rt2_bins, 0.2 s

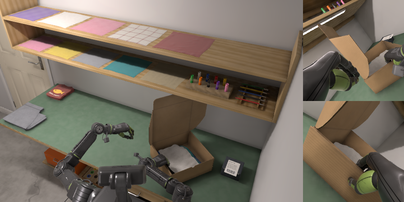R 587 104 87, 35 -8 -93, 87 -34 36, 3, tips 17 42 122, 18 62 125, 4 58 124, -13 56 121, -27 65 109. L 549 303 271, 36 -36 -86, -63 59 -51, 0, tips 14 -42 124, 22 -51 125, 4 -52 125, -13 -51 122, -28 -53 110. Base. Camera -433 -356 1384, 72 38 -58, 47 -89 0

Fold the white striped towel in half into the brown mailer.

0 121 131 128 128 130 125 255 128 128 128 128 128 128 128 128 128 128 128 128 128 128 128 119 133 132 128 128 123 255 128 128 128 128 128 128 128 128 128 128 128 128 128 128 128 128 128 128
